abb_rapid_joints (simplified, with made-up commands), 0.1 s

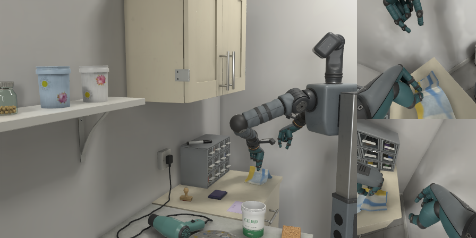R joints 59 28 -82 125 28 -85 85, 380 26 174, -3 17 -98, 99 17 0, 20, tips 15 23 124, 15 71 126, 6 43 75, -10 40 66, -21 39 60. L joints 28 69 -63 115 56 -32 2, 365 184 72, 2 -2 -100, -70 71 -3, 1, tips 15 -28 124, 18 -43 123, 6 -45 63, -10 -42 56, -22 -42 51. Torso joints 817. Camera -1285 1165 621, 94 -30 -15, -31 -95 -1
T_ROB_R: MoveAbsJ [58.8,28.2,-81.7,124.6,27.7,-84.9,84.6], v10, fine, tool0;
T_ROB_R: g_MoveTo 19.6;
T_ROB_R: Set_thumb [15.1,22.8,124.2];
T_ROB_R: Set_index [14.9,71.3,125.6];
T_ROB_R: Set_middle [6.3,43.4,74.6];
T_ROB_R: Set_ring [-10.2,40.2,66.3];
T_ROB_R: Set_little [-21.4,38.7,59.9];
T_ROB_L: MoveAbsJ [27.7,69.2,-62.6,115.2,55.8,-31.6,2.4], v10, fine, tool0;
T_ROB_L: g_MoveTo 1.2;
T_ROB_L: Set_thumb [14.8,-27.9,123.9];
T_ROB_L: Set_index [18.3,-42.9,122.8];
T_ROB_L: Set_middle [6.4,-45.1,62.8];
T_ROB_L: Set_ring [-9.8,-42.4,56.0];
T_ROB_L: Set_little [-22.0,-41.7,51.1];
Set_torso [816.8];

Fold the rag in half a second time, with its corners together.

T_ROB_R: g_MoveTo 19.5;
T_ROB_R: Set_thumb [15.3,22.6,124.2];
T_ROB_R: Set_index [14.7,71.1,124.8];
T_ROB_R: Set_middle [6.3,43.5,74.8];
T_ROB_R: Set_ring [-10.2,40.2,66.4];
T_ROB_R: Set_little [-21.1,39.3,59.2];
T_ROB_L: MoveAbsJ [27.3,76.5,-59.9,122.5,55.2,-34.5,9.2], v300, fine, tool0;
T_ROB_L: g_MoveTo 0.0;
T_ROB_L: Set_thumb [15.8,-36.1,122.0];
T_ROB_L: Set_index [19.0,-38.2,120.8];
T_ROB_L: Set_middle [6.4,-45.2,62.8];
T_ROB_L: Set_ring [-9.9,-42.2,56.0];
T_ROB_L: Set_little [-21.4,-41.0,51.4];
